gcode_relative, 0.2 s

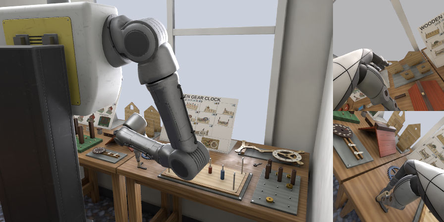R 435 -23 46, 0 0 -100, 97 26 0, 2, tips 16 35 135, 17 62 136, 7 47 80, -11 44 72. L 649 203 370, 0 0 -100, -100 0 0, 104, tips 9 10 133, 25 -112 135, 6 -113 135, -11 -113 131. Base. Camera -565 -525 607, 90 32 -29, 33 -94 -2

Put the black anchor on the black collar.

T1 G91 G1 X-0.1 Y-0.2 Z-0.6 A0.0 B0.0 C0.0 S0.0
T1 M100 (thumb) 1.6 10.9 -3.7
T1 M100 (index) 2.0 -10.3 -4.5
T1 M100 (middle) 0.0 0.0 -3.1
T1 M100 (ring) 0.0 0.0 -1.5
